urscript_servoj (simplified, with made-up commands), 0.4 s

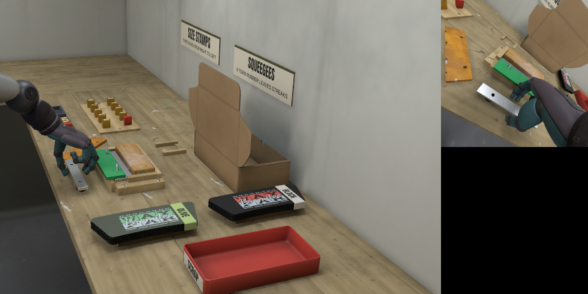R joints 70 58 72 118 -92 28 40, 511 -47 33, 0 1 -100, 96 28 0, 36, tips 15 21 124, 23 72 126, 6 72 125, -10 40 66, -22 39 60. Torso joints 604. Base. Camera 676 -1388 631, 14 92 -37, 99 -14 4
servoj([1.2262, 1.0042, 1.2647, 2.0640, -1.6028, 0.4968, 0.6902])
rq_move(161)
set_thumb([0.015, 0.021, 0.124])
set_index([0.023, 0.072, 0.126])
set_middle([0.006, 0.072, 0.125])
set_ring([-0.010, 0.040, 0.066])
set_little([-0.022, 0.039, 0.060])
set_torso([0.604])
set_base([0.000, 0.000, 0.0000])

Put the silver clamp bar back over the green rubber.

servoj([1.2184, 1.0092, 1.2497, 2.0663, -1.6313, 0.4891, 0.7134])
rq_move(160)
set_thumb([0.015, 0.021, 0.125])
set_little([-0.021, 0.039, 0.060])
